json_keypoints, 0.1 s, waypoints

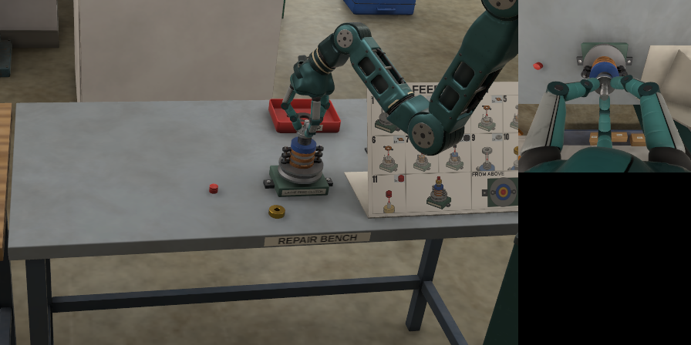R 477 -39 156, 0 0 -100, -96 -29 0, 23, tips 0 -18 150, 17 10 152, -19 11 152. Base. Camera -338 1473 1087, 44 -72 -53, -82 -57 9
{"arm": {"points": [476.5, -39.7, 276.3, 497.0, -33.3, 156.3, 456.1, -45.7, 156.2], "thumb": [0.0, -18.0, 150.2], "index": [16.9, 9.8, 151.7], "middle": [-18.6, 10.7, 151.7]}, "base": [0.0, 0.0, 0.000]}

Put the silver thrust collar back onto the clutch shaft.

{"arm": {"points": [476.4, -39.0, 276.2, 490.4, -35.2, 156.1, 462.5, -44.0, 156.2], "thumb": [0.0, -14.0, 147.2], "index": [5.9, 3.7, 143.7], "middle": [-6.6, 3.7, 143.7]}, "base": [-1.3, 0.0, 0.001]}
